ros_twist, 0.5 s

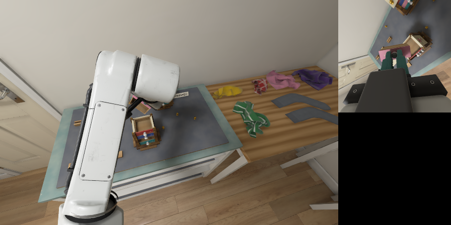R 842 178 342, 59 14 -79, -53 -68 -51, 13. Base. Camera 514 176 680, 58 -15 -80, -26 -97 0

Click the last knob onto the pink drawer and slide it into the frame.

twist: {linear: {x: -0.219, y: 0.019, z: -0.116}, angular: {x: 1.10, y: -0.22, z: -1.28}}
gripper: {position: 0.000}
cmd_vel: {linear: {x: 0.000, y: 0.000}, angular: {z: 0.000}}
